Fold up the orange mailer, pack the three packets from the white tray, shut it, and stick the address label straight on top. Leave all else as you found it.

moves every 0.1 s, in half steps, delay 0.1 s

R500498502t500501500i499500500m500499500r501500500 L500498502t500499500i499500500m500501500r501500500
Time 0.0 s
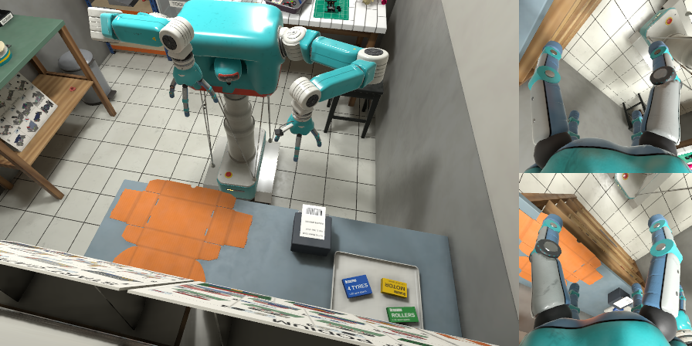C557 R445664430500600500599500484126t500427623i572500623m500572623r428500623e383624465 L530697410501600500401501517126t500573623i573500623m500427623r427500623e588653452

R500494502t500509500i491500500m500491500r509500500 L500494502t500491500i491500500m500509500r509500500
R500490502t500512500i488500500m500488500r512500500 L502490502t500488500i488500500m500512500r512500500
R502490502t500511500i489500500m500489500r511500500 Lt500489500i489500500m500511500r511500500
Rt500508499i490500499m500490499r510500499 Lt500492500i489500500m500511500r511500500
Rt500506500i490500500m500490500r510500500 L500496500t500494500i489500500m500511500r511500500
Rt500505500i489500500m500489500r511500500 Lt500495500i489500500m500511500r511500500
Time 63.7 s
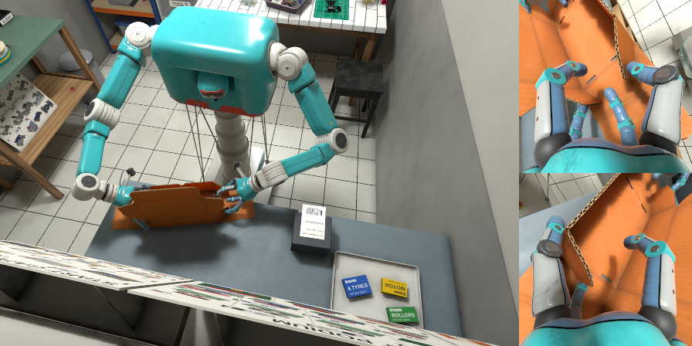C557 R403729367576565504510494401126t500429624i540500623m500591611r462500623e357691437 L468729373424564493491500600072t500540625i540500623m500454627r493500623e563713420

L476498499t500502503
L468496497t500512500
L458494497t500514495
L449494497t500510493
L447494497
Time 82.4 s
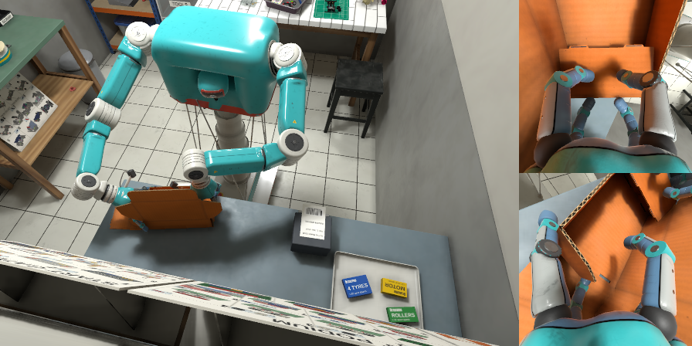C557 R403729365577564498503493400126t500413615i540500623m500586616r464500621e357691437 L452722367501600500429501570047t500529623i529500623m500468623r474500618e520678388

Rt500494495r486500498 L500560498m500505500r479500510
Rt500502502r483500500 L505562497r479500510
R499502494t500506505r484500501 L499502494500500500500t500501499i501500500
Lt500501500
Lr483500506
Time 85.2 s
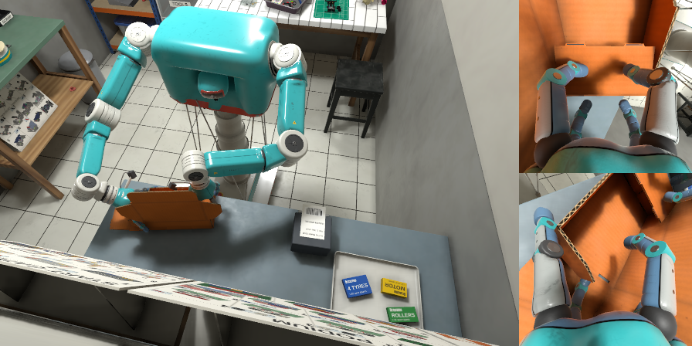C557 R403729364577564498503493400126t500418620i540500623m500584618r463500622e357691437 L452721366499600502427498568064t500539623i538500623m500461623r461500623e520679388

L500516500
L498518500
L498516500
L498514502
L498512500
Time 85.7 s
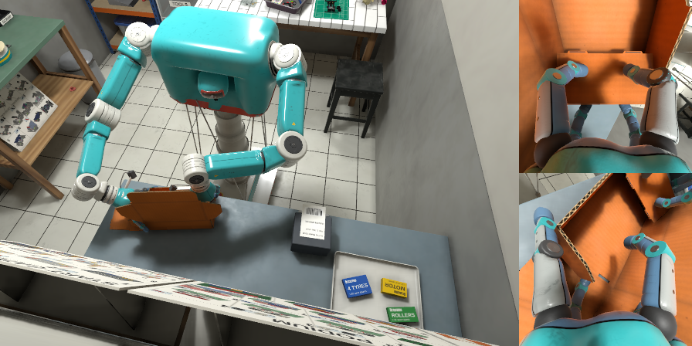C557 R403729364577564498503493400126t500418620i540500623m500584618r463500622e357691437 L451726366499600501427498568064t500539623i539500623m500461623r461500623e520681389

L498508500
hold
hold
L498502498t500497500i496500500m500503500r504500500
L496504499t500495500i495500500m500505500r505500500
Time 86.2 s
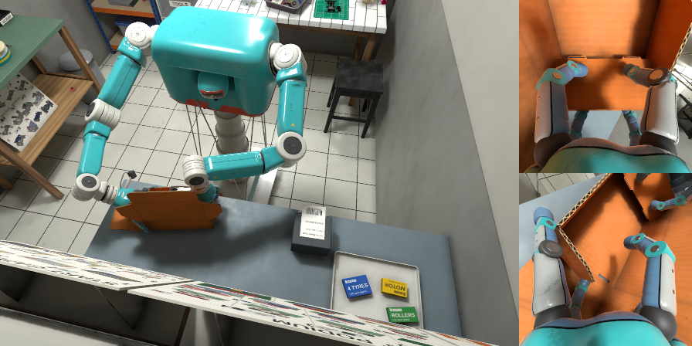C557 R403729364577564498503493400126t500418620i540500623m500584618r463500622e357691437 L451727366499600501427498568063t500538623i539500623m500461623r461500623e519682389

L498506500t500495500i495500500r501500500
L502510500t500495500i495500500m500499500
L504512501t500495500i494500500m500499500
L504510499t500495500i498500500
Rr495500501 L506508499t500495500i500500499
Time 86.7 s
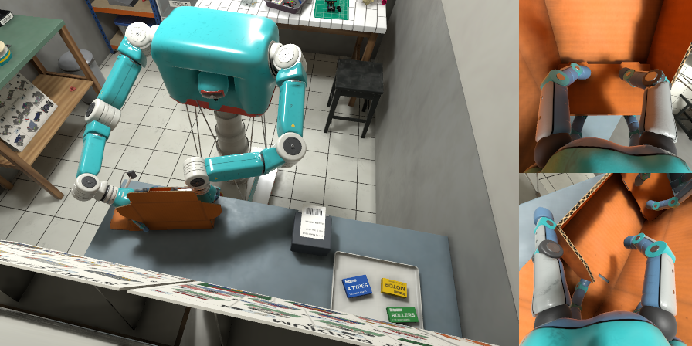C557 R403729364577564498503493400126t500418620i540500623m500584618r463500622e357691437 L451730366499600501427498568055t500530623i533500624m500462623r462500623e520683389

Rr492500502 L506508499500500500500t500495500
Rr490500502 L506506499t500494498i489500497m500509498r510500498
Rr487500502 L506504499i489500498
Rr484500501 L504502499t500495498i489500498m500510498r510500498
Rr481500500 L504502499t500495499i493500499r506500499
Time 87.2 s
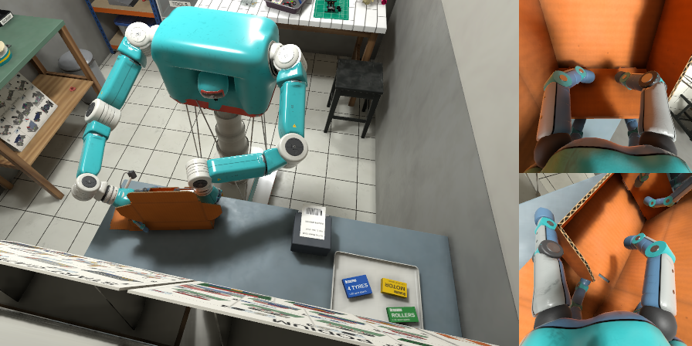C557 R403729364576564498503493400126t500419620i540500623m500584618r464500623e357691437 L453731367499600501427498568041t500524622i526500622m500470621r470500622e521684390

L506502499t500495499i493500499m500505500r506500499
L506502499t500495499i492500498m500506499r507500498
L504500499t500494498i491500497m500507498r508500498
L504500499t500493498i491500497m500508498r508500498
Lt500493498i491500497m500508498r508500498
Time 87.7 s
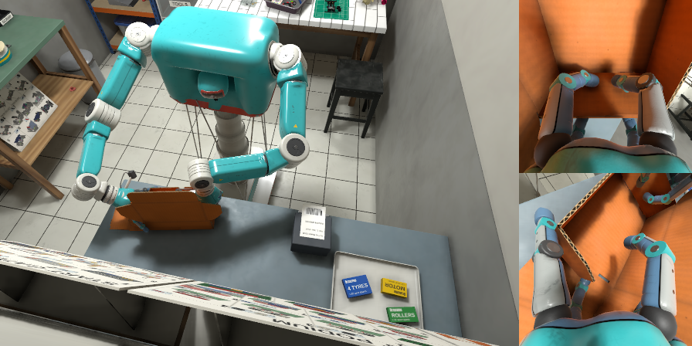C557 R403729364577564498503493400126t500419620i540500623m500584618r463500623e357691437 L454732367499600501427498568027t500518621i519500620m500478620r478500620e523684390

Lt500493498i491500497m500508498r509500497
Lt500493498i491500497m500508498r509500497
L500496500t500493498i491500497m500510497r511500496
Lt500493497i489500496m500511496r512500495
Lt500492497i488500495m500512495r513500495
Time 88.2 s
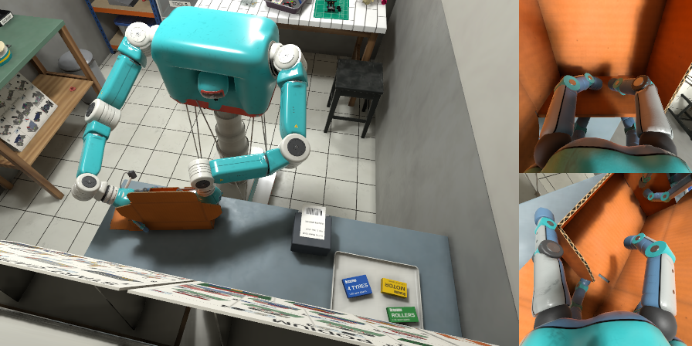C557 R403729364577564498503493400126t500419620i540500623m500584618r463500623e357691437 L454732367499600501427498568018t500513620i514500620m500482620r481500620e523684390

Lt500492496i487500494m500513494r514500494
L498500500t500491495i487500493m500514493r515500493
L498506500i487500492m499515492r516500492
L498512500t500492495i487500492m499515491r516500491
L496510499m499515491r516500490
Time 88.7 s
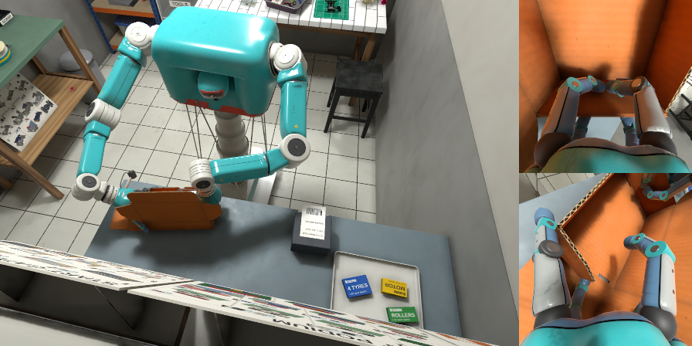C557 R403729364577564498503493400126t500419620i540500623m500584618r463500623e357691437 L455732367499600501427499568012t500510619i510500618m500484619r484500620e523685390

Lt500493496i488500493m499516491r517500490
Lt500492495i487500492m499517490r518500489
Li486500492m499519489r519500489
Rt500494496m500506496r509500500 Lt500491495i485499491m499520488r521499488
Rt500487490m500512491r510500502 Lt500490494i484499490m499521487r522499486
Rt500481484m500515489 Lt500488492i481500486
Rt500486488r505500501 Li480500486
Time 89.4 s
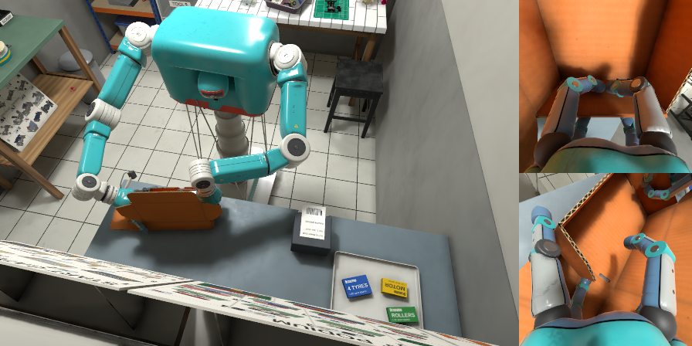C557 R403731364576565498503493400126t500408612i540500623m500594610r472500624e357692437 L455732367499600501427499569011t500509618i510500618m500484619r484500619e523685390

Rt500497497r504500500 Lt500487491i479500485m500522486r524500485
Rt500504504m500500499r505500500 Li478500484m500523485r524500484
Rm500498502r506500500 Lt500486490i477500483m500524484r525500483
Rm500499501r505500500 Lt500485489i476500482m500525483r526500482
R500502502 Li476500481m500526482r527500481
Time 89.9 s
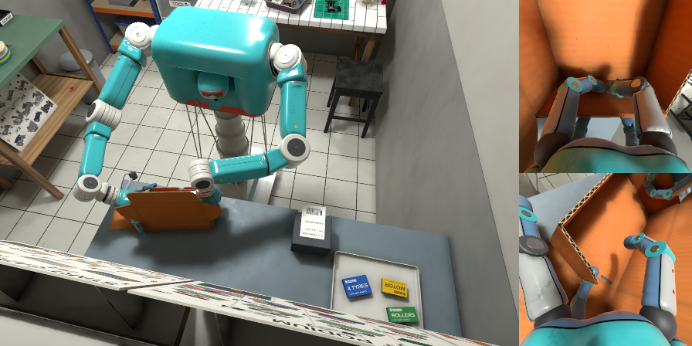C557 R403731364577564498503493400126t500406610i540500623m500598607r478500625e357692437 L454732366499600501427499569011t500509618i510500618m500484619r484500619e523685390

Lt500484488i475500480m500527481r528500480
Li474500479m500527480r529500479
Lt500483487i473500478m500528479r530500478
Lt500483486i473500476m500529478r530500476
R498502502
R489502502 Lt500482485i471500474m500531476r532500474
R482500500504500501500
R471498500506502499500 Lt500481484i470500472m500532474r533500472
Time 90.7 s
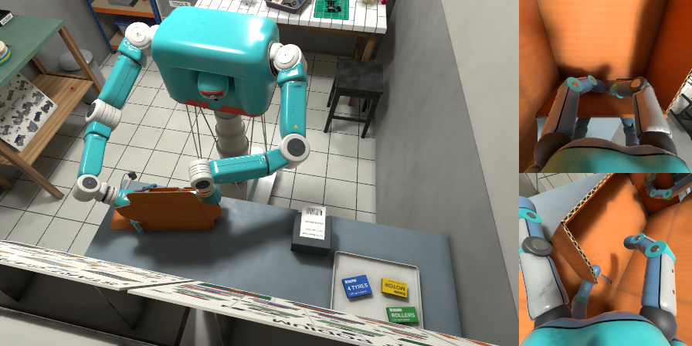C557 R402731364576564498503494400126t500406611i540500623m500599606r481500624e357691437 L454732366500600501427499569010t500508618i510500618m500484619r484500619e523685390

R467498499506502499500
R465496501
R467494499504500499500
R467494499504500499500
R471494500504500501500t500501500
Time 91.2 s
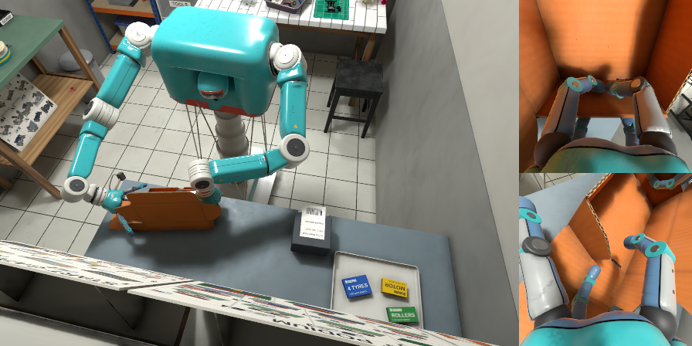C557 R393730364577564500502498400126t500406611i540500623m500598606r481500624e357688435 L454732366500600501427499569010t500508618i510500618m500484619r484500619e523685390

R473494500504502501500t500502501
R478496499t500502501
R488496499502500500500t500502501
hold
hold
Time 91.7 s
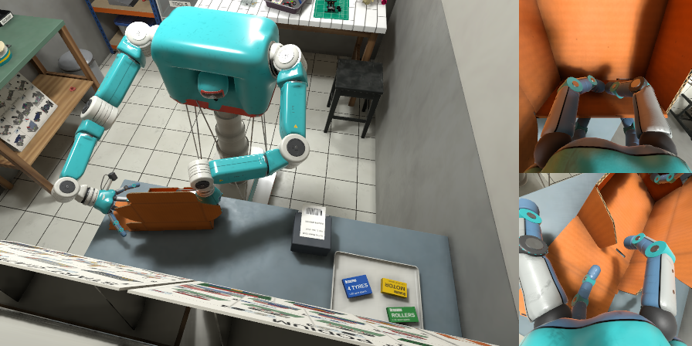C557 R388730364577564501501501400126t500409612i540500623m500598606r481500624e358685434 L454732366500600501427499568010t500508618i510500618m500484619r484500619e522685390

hold
Rt500520510m500495504r510500500
Rt500528513m500482513
Rt500526511m500481513r511500499
Rt500520505m500481512
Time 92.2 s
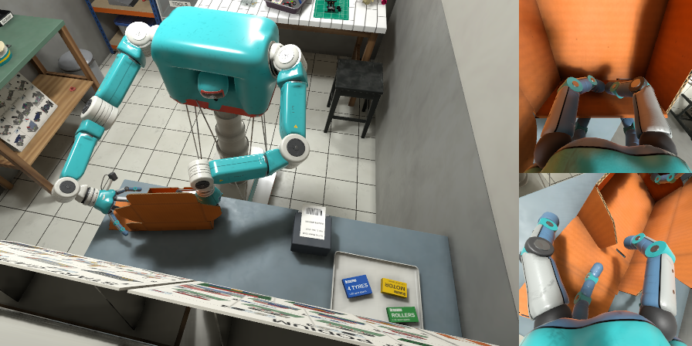C557 R388730364577564501501501400126t500433624i540500623m500586616r489500625e358685434 L454732366500600501427499568010t500508618i510500618m500484619r484500619e522685390

Rt500514501m500479510
Rt500512499m500482507r502500499
Rt500512498m500486504
Rm500487503
Rm500487502
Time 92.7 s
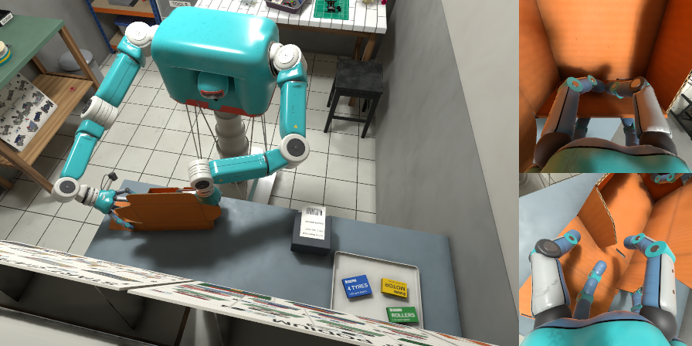C557 R388730364577564501501501400097t500453624i540500623m500564625r493500623e358685434 L454732366500600501427499569010t500508618i510500618m500484619r484500619e522685390

Rm500486502
Rm500487501
Rm500490500
Rm500493499
Rm500497498
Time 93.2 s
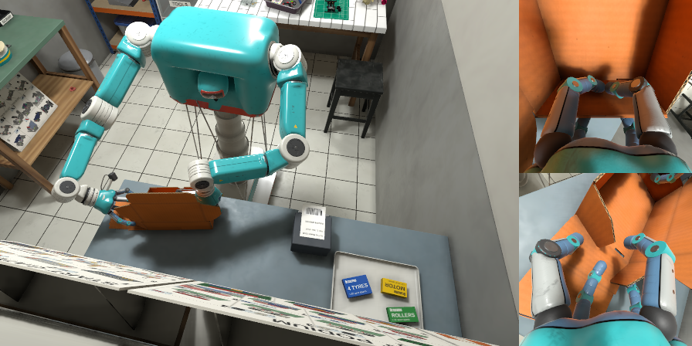C557 R388730364577564501501500400084t500455624i540500623m500552626r493500623e358685434 L454732366499600501428499569010t500508618i510500618m500484619r484500619e522685390

Rm500499498
R502498500m500499498
R506496499m500497498
R513494499m500496498
R521494498
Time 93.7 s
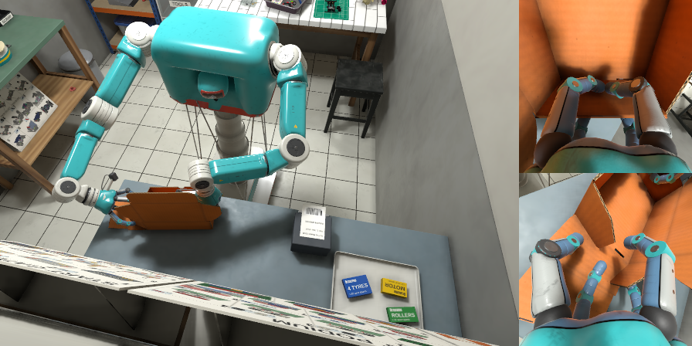C557 R389730363577564501501501400083t500455624i540500623m500552623r493500623e358685434 L454732366499600501428499569010t500508618i510500618m500484619r484500619e522685390

R531494498498500500500
R541492501
R547492502
R551492501
R557494502t500501499
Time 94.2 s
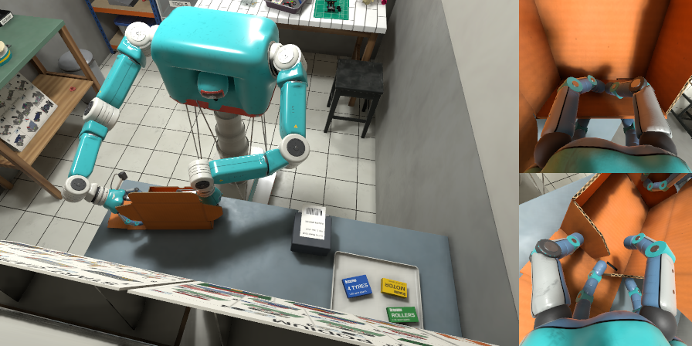C557 R400728363576565500500500400085t500455623i540500623m500554621r493500623e358689435 L455732366500600501427499568010t500508617i510500618m500484619r484500619e523685390

R561494503
R551494501
R533496501500498500500t500498500
R516498501t500496500
R496498501t500495501
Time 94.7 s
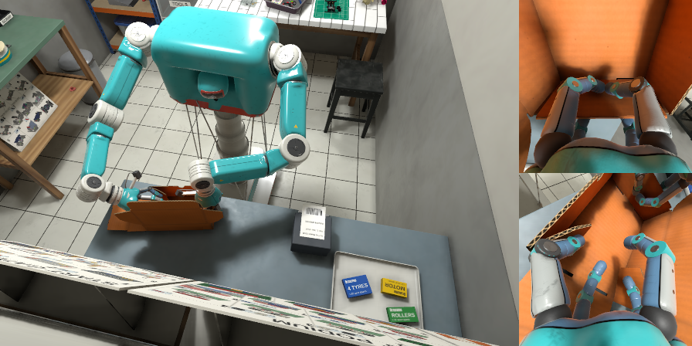C557 R409727363577564501501500400078t500456623i540500623m500548622r493500623e361690435 L454732366500600501427499568010t500508617i510500618m500484619r484500619e523685390

R477500501
R461500500t500500501
R455500499t500503500
R457498499t500505500m500501500
R465498501t500504499m500500499
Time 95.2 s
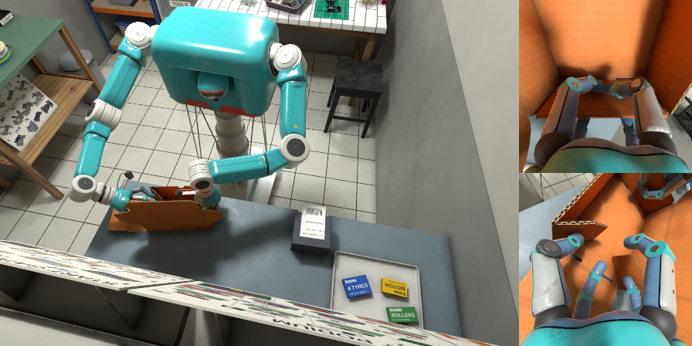C557 R400728363577564501502500400078t500457623i540500623m500548622r493500623e359689435 L454732366500600501427499569010t500508617i510500618m500484619r484500619e523685390

R475498501t500501499m500499499
R485498501t500498500
hold
R498498500
Rt500499500
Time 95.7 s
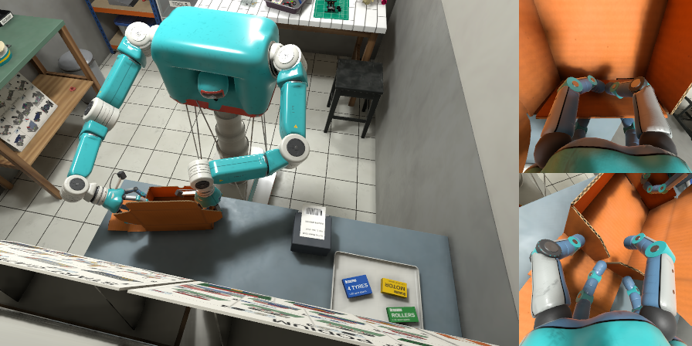C557 R396728363577564501502500400077t500456623i540500623m500547621r493500623e358688435 L454732366500600501427499569010t500508617i510500618m500484619r484500619e522685390

Rt500499500
hold
R496496499500500502500t500505500i495500500m500494502r498500500 L500506502
R484488499501498506500 L500502502
R473476500500498510500t500505500i495500500m500494502e484474497 L500498502
R472464508499498514500t500505500i494500500m500495501
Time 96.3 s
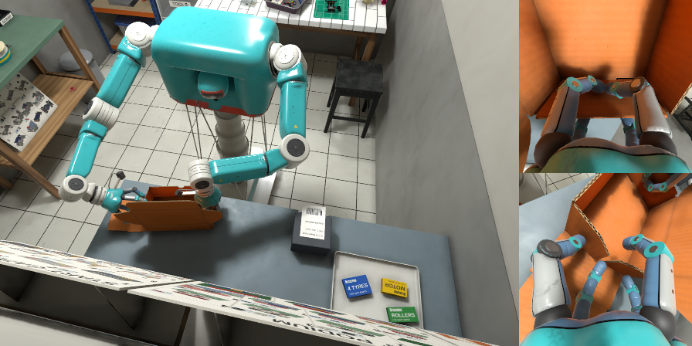C557 R393725363574568502502500400068t500460623i536500623m500542623r492500623e357685434 L454732366500600501427499568010t500508617i510500618m500484619r484500619e522684390

R478456524500498518500t500505500i495500500m500495500
R489450541500498520500t500505500i494500500m500495500
R500452549500502520500t500505500i494500500m500495500 L500498502500502500500
R516468550501512513500t500505500i494500500m500495500 L500498500500508500500t500484488i474500478m500528479r529500478
R531484556501520504500t500505500i494500500m500495500 L501498496502516502500t500486490i476500481m500526482r527500481
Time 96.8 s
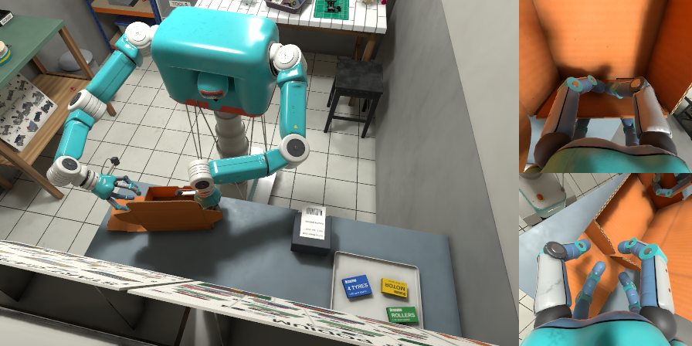C557 R390715371562579500501500400056t500467623i529500623m500536623r491500623e342684443 L454732366500600501428499569010t500508617i510500618m500484619r484500619e522684390

R541486566500528502500t500505500i494500500m500495500 L500498492502520502500t500489492i479500485m500522486r523500485
R545482575502534502500t500505500i494500500m500494500 L500498490500524500500
R548480580502534502500t500505500i494500500m500494500 L498498491500526500500
R551482576499534504500t500505500i494500500m500494500 L496498491500528500500
R554484571499534506500t500505500i494500500m500494500 L494498489500528500500
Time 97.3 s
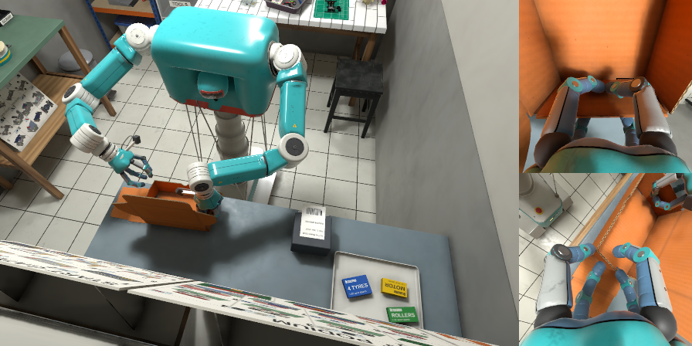C557 R401712390556581483472500404041t500474623i521500624m500528623r491500623e331688458 L454732364500600501444499583011t500508618i510500618m500484619r484500619e521683389

R559486558494530509500t500505500i494500500m500494500 L494498490502528502500
R569492533486524515500t500505500i494500500m500494500 L493498492502526502500
R579498505477520522500t500505500i494500500m500494500 L493498492500522500500
R587502484469516528500t500505500i494500500m500494500 L493498492500520500500
R592502473466514534500t500505500i495500499m500494500 L495498497500514500500
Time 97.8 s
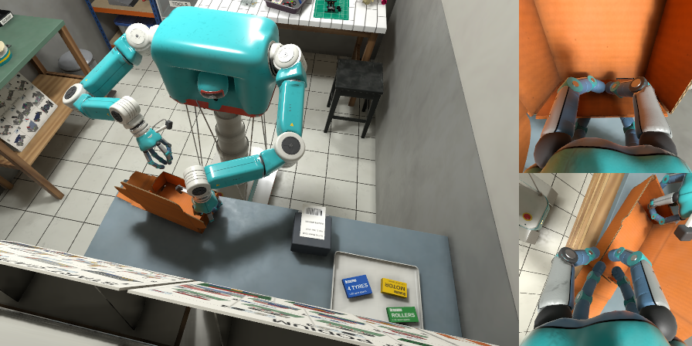C557 R419710398537583459451481415025t500482623i513500624m500520624r491500623e340689448 L452732361500600501466499594011t500508618i510500618m500484619r484500619e518681389

R593502467464512535500t500505500m500494500 L498498500
R586504469464512533500t500505500m500494500e612484426 Lt500486490i478500483m500524484r525500483
R573502477471510529500t500505500m500494500e600482444 Li477500482r525500482
R551500482479506520500m500495499r501500500e575488467 Lt500485489i476500481m500526482r527500481
R524500491490504510500t500506497i491500496m500491495r509500496 Lt500488492i479500485m500522486r523500485
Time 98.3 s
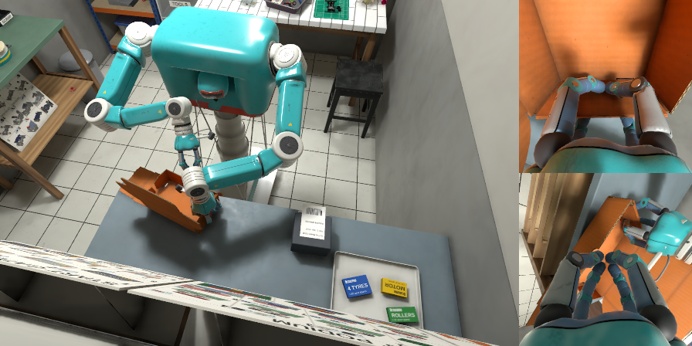C557 R441712390508574433454443432010t500489623i509500623m500512624r491500623e367685430 L451732360501600501470499595011t500508618i510500618m500484619r484500619e517681389

Rt500502500i500500501m500497500r501500500
Ri501500500r499500500
Ri502500501
R507498495m500499500 L500498502504500501500t500491494i484500489m500517490r518500489
R519504479 L500500502511500496500t500496498i490500495m500511495r511500494
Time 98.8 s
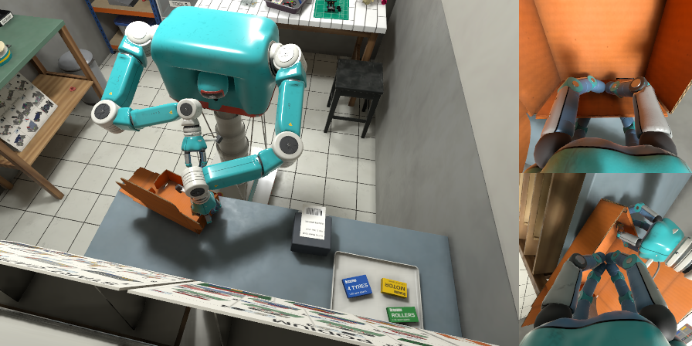C557 R443712389505572431455440434005t500491624i509500623m500510624r491500623e369685430 L451732360501600502470498595011t500509618i510500618m500484619r484500620e517681389

R533508462 L500502500521502490500t500498499i494500497m500507497r507500496
R544510448 L498504498525500487500t500499499i496500498m500505498r506500497
R547512445 L498504500523500489500t500499499i497500498m500504499r505500498
R542510450e543490489 L500502500514500493500i499500499m500502499r503500498
R530506464 Lt500499500i500500501m500500501r502500499
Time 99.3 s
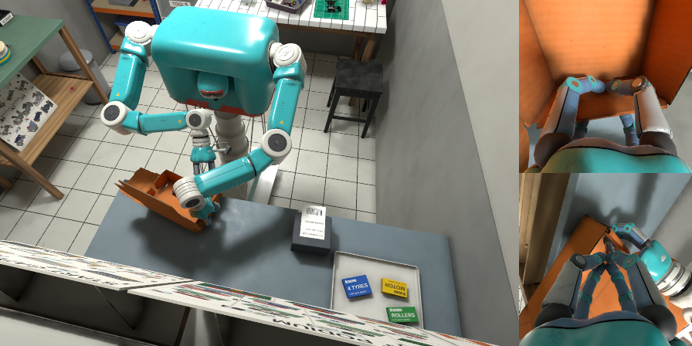C557 R453715377505572431455440434005t500491624i509500623m500509624r491500623e381684427 L451732360509598519469485594013t500510619i510500618m500484619r484500620e506678390

R516500483 Lt500501500i502500501m500499501r501500499
Li502500502m500498502r500501500
Lt500501500r499501500
Lt500499501i501501501r500501501
R500498502 Lt500500502i501501502m500499501r498501502
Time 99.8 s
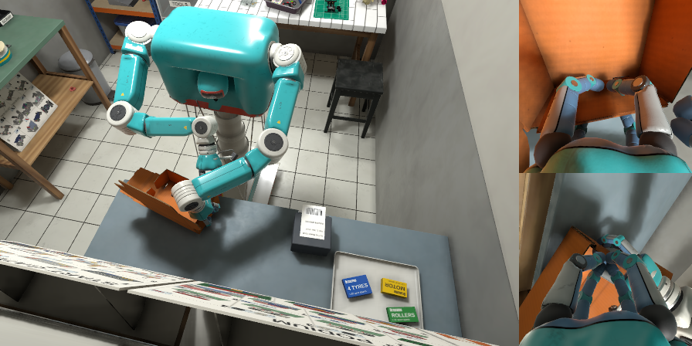C557 R456716373505572431455440434005t500491624i509500623m500509624r491500623e383684426 L451733360510597520469484594016t500512619i512500620m500482621r482500620e506678390

Lt500500501i501501501r498501501
Lt500499500i500500501r500501500
R499498504 Li499500500m500501500r501501500
Lt500499500m500500501
Lm500501500r500500501
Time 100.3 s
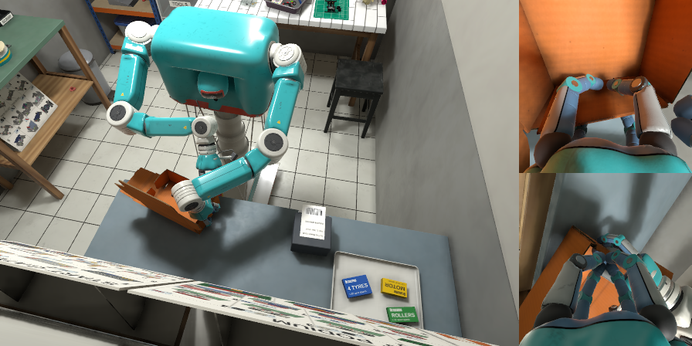C557 R456716374505572431455440434005t500491624i509500623m500509624r491500623e383684427 L451733360510597520469484594017t500512621i513500621m500481621r481500621e506678390

R502496500 Lt500499500
Rt500504499i497500499m500496499r502500500 Lt500498500i499500500m500502499r501500500
R497500497t500506499i494500499m500494499r505500500
R492504490498498500500i494500500
R492508488t500504499i496500499 Lt500498499i498500499m500502499
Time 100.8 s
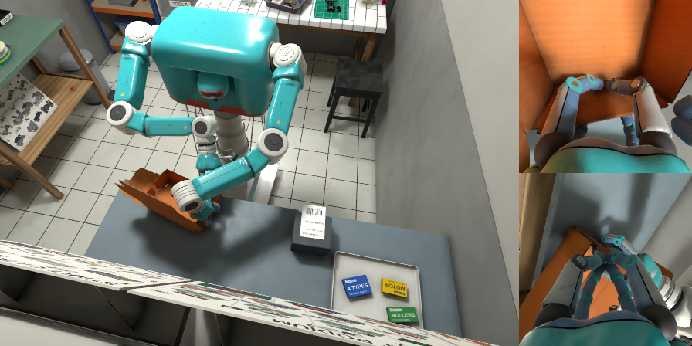C557 R455717372506572431455440434002t500493624i508500624m500508625r492500624e382684427 L451733360510597520469484594016t500511621i512500621m500481622r481500622e506678390

R494510490t500506497i492500496m500491496r507500496 Lm500503499r502500500
R497510493t500507496r508500495
R498512498r508500496 Li499500500
R500514502t500507497
R500516502
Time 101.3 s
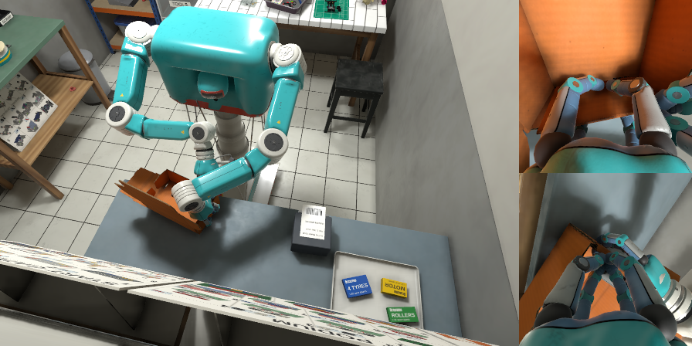C557 R455720370506571430455439434000t500495623i507500624m500507625r493500624e382686427 L451733360510597520469484594015t500511621i512500621m500482621r482500622e506678390

R500520502t500514491i479500486m500478485r521500486 L500498502
R498526500t500524480i465500467m500464466r535500467 Lm500503499
R498530500503500503500t500520485i469500474m500468474r531500475
R498534502t500516489i474500481m500475482r525500482 Lt500497499i498500499r502500499
R498534502t500512493i479500487m500481488r520500488 Li497500499m500505498
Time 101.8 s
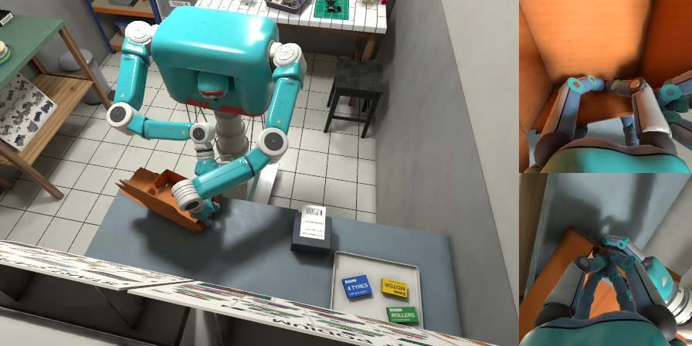C557 R455720370507570429455438435000t500496622i507500624m500505623r494500623e382687428 L451733360510598520469484594015t500510621i512500621m500482622r482500622e506678390

Rt500508496i485500492m500487492r514500492 Lt500496499m500506498r503500499
R496534501t500506497i488500494m500490494r510500494 Lt500497498
Rr511500494
Rm500489494 Lt500495497i496500498m500508496r506500498
Lt500486490i483500489m500522487r520500489
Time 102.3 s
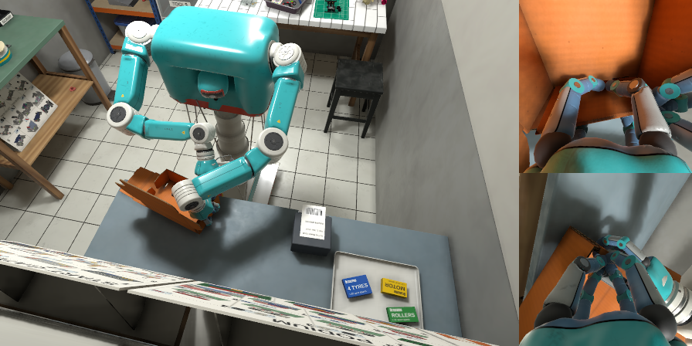C557 R455720370507569428455438436000t500496623i508500624m500506624r492500624e381687428 L451733360510598520469484594014t500509621i511500621m500482622r482500622e506678390

Lt500476481i470500475m500534473r533500476
Lt500473474i466500466m500538464r538500466
Lt500473475i467500467m500538464
Lt500474476
R496534501 Li467500468
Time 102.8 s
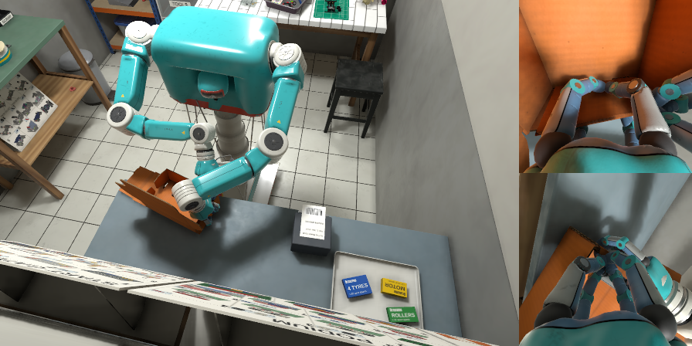C557 R455720370507569428455438436000t500496622i508500624m500506624r492500624e381687428 L451733360510598520469484594010t500507619i509500620m500484621r484500621e506679390

hold
hold
R495522503t500505498i489500495m500490495r511500495
R495508503t500499499i496500497m500497497r504500497
R494492509t500491500i504500498m500506498r495500498e497488495 Lt500476478i469499473m500537467r535500471
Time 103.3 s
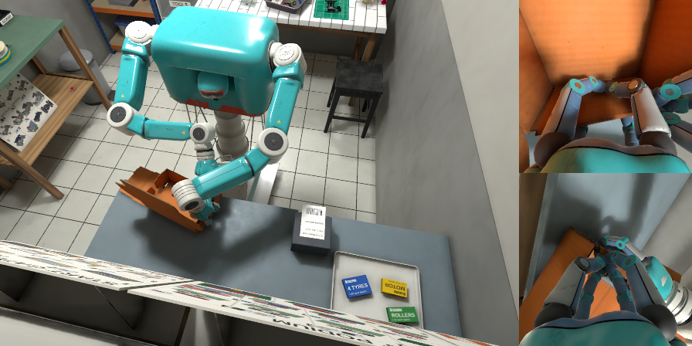C557 R455720370507570429455439435000t500496623i508500624m500507624r492500624e381687428 L451733360510598520469484594010t500507619i509500620m500484621r484500621e506679390

R490474516t500488500i508500499m500510499r491500499e489482496 Lt500475477i469499472m500537465r536499470
R479462532t500490500i508500499e474484498 Lt500474476i467499470m500538463r537499468
R467464548i506500501 Lt500478481i472499478m499534470r533499475
R453470555501506494500 Lt500481485i478499484m499530476r528499481
R445478556503514488500 Li478499484m499530476r528499481
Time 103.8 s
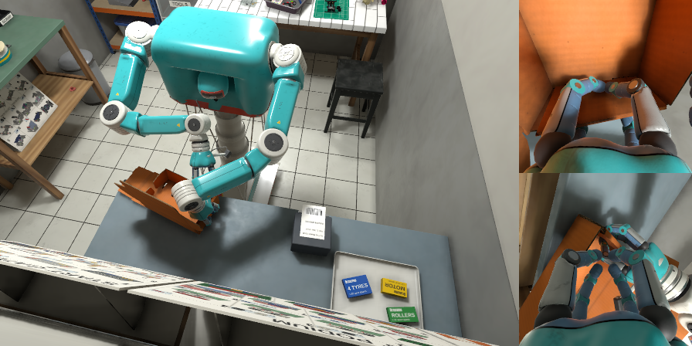C557 R449713379506572431455440434019t500483623i516500623m500516623r484500623e373685428 L451733360510597520469484594010t500507619i509500620m500484621r484500621e506678390

R442486551507526479500 Li478499484m499530476r528499481
R442494541509538469500e457532530 L502498502500500502500i478499484m499531476r527499481
R441498534510544465500 L502498502490500506500t500480484i478499485m499531476r527499482
R440498530508548463500 L502496502482500508500i478499485m499531476r527499482
R440498530508548461500 L503498503477500511500i478499485m499531476r527499482e551506492
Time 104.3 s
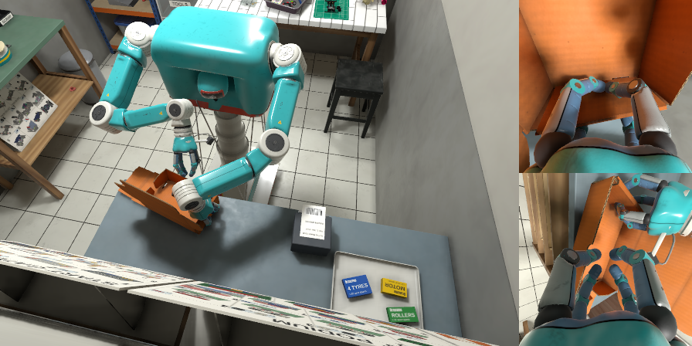C557 R432711390504575434423460450020t500483623i516500623m500517623r483500623e361694437 L451733360508599515470488595010t500507619i509500620m500484621r484500621e510679389

R440500530509548459500 L503500503477500513500t500479483i477499483m499532473r529499480
R441500528511548459500 L502506502483500511500t500477479i473499478m499535468r532499475
R439500528510548461500e471540549 L502510502t500475476i470499474m499538463r535499471
R441500528510548461500e475538552 L500514502t500474475i469499471m499539460r537499469
R441500528508548461500e480540555 L500516502i469499472m499539460r536499470
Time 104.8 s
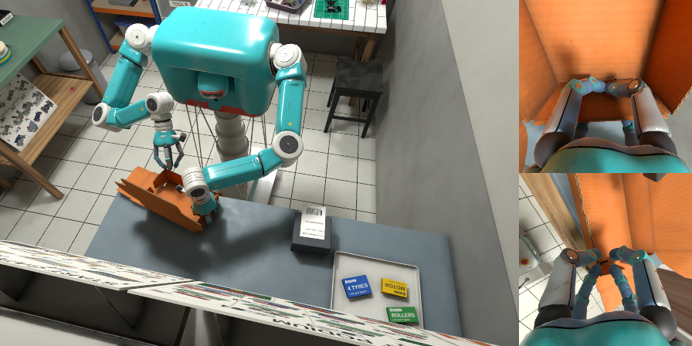C557 R415712398505580440401499490020t500483623i516500623m500517623r483500623e352707451 L451733360500600502470498596009t500507619i509500620m500484621r484500621e517680389

R441500526508548461500e484540556 Lt500477480i466500464m500538466r538500466
R441502518510546461500e486538556
R439508507508542463500
R436516503503534468500
R430534501495518474500
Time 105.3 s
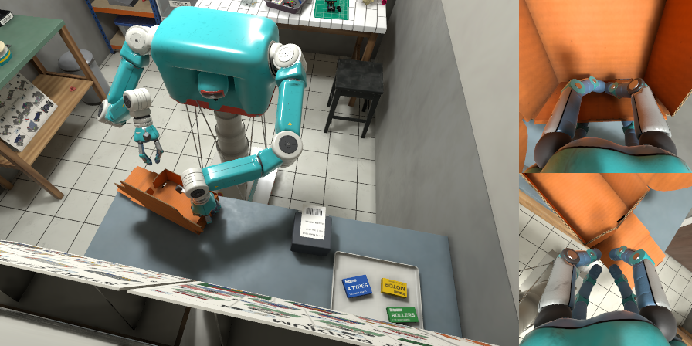C557 R398714403511582444412534532020t500483623i516500623m500517623r483500623e347717468 L451733360501600502470498596009t500507618i508500620m500484621r484500621e517680389

R427548507486502481500
R428554521478490487500
R434554533475484491500e466504658
R446544531477484493500
R460530522480486496500
